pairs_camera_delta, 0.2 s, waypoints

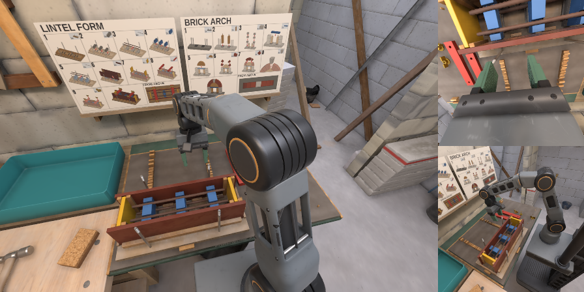R -81 44 608, 7 90 44, -97 16 -16, 57. Base. Head -12 44. Camera 677, 0 -72 -69

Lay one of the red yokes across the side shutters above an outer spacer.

position x=+52 y=-21 z=+30 rotation rx=+6.0 ry=-1.1 rz=+0.4 | base forward=+0 left=+0 turn_left=+0.0
